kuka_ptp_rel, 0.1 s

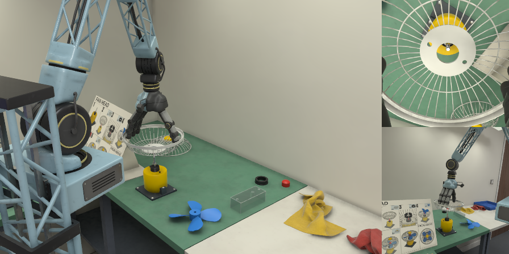R joints 4 22 15 129 -11 30 -80, 540 76 239, 0 0 -100, -17 99 0, 152, tips 0 -90 176, 30 93 176, 0 94 176, -30 93 176. Torso joints 605. Base. Camera -569 -858 807, 77 53 -35, 56 -83 -2

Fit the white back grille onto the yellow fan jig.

PTP_REL {A1 -0.89, A2 1.41, A3 -0.88, A4 0.21, A5 -1.05, A6 -1.56, A7 1.32}
